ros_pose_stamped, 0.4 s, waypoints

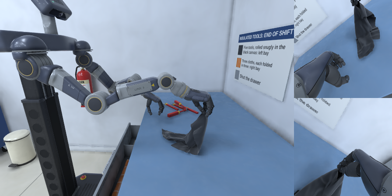R 802 -150 1002, 34 9 -94, 94 -1 34, 0, tips 14 43 125, 27 48 125, 4 53 127, -13 47 122, -27 49 109. L 563 69 904, 4 -7 -100, -100 0 -4, 36, tips 15 -22 124, 21 -72 125, 4 -73 125, -12 -73 122, -27 -75 109. Base. Camera 621 -822 1282, -11 95 -30, 99 11 -4
right_pose: {position: {x: 0.8024, y: -0.1495, z: 1.0022}, orientation: {x: 0.693, y: 0.699, z: 0.154, w: 0.092}}
right_gripper: {position: 0.0000}
right_thumb: {thumb_x: 0.0137, thumb_y: 0.0431, thumb_z: 0.1250}
right_index: {index_x: 0.0266, index_y: 0.0477, index_z: 0.1249}
right_middle: {middle_x: 0.0038, middle_y: 0.0534, middle_z: 0.1266}
right_ring: {ring_x: -0.0127, ring_y: 0.0467, ring_z: 0.1216}
right_little: {little_x: -0.0273, little_y: 0.0489, little_z: 0.1090}
left_pose: {position: {x: 0.5633, y: 0.0692, z: 0.9040}, orientation: {x: 0.705, y: -0.708, z: 0.039, w: 0.009}}
left_gripper: {position: 0.0358}
left_thumb: {thumb_x: 0.0152, thumb_y: -0.0216, thumb_z: 0.1242}
left_index: {index_x: 0.0210, index_y: -0.0722, index_z: 0.1252}
left_middle: {middle_x: 0.0041, middle_y: -0.0727, middle_z: 0.1249}
left_ring: {ring_x: -0.0124, ring_y: -0.0729, ring_z: 0.1216}
left_little: {little_x: -0.0270, little_y: -0.0751, little_z: 0.1095}
base: {forward: 0.0000, left: 0.0000, turn_left: 0.000}

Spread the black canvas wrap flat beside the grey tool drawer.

right_pose: {position: {x: 0.8046, y: -0.1555, z: 0.9875}, orientation: {x: 0.692, y: 0.699, z: 0.154, w: 0.093}}
right_thumb: {thumb_x: 0.0176, thumb_y: 0.0706, thumb_z: 0.1127}
right_index: {index_x: 0.0195, index_y: 0.0355, index_z: 0.1193}
right_middle: {middle_x: 0.0047, middle_y: 0.0437, middle_z: 0.1216}
right_ring: {ring_x: -0.0128, ring_y: 0.0476, ring_z: 0.1217}
right_little: {little_x: -0.0273, little_y: 0.0488, little_z: 0.1087}
left_pose: {position: {x: 0.5646, y: 0.0417, z: 0.8881}, orientation: {x: 0.706, y: -0.707, z: 0.027, w: 0.021}}
left_gripper: {position: 0.0357}
left_thumb: {thumb_x: 0.0155, thumb_y: -0.0216, thumb_z: 0.1242}
left_index: {index_x: 0.0210, index_y: -0.0726, index_z: 0.1252}
left_middle: {middle_x: 0.0042, middle_y: -0.0727, middle_z: 0.1248}
left_ring: {ring_x: -0.0124, ring_y: -0.0730, ring_z: 0.1216}
left_little: {little_x: -0.0271, little_y: -0.0753, little_z: 0.1095}
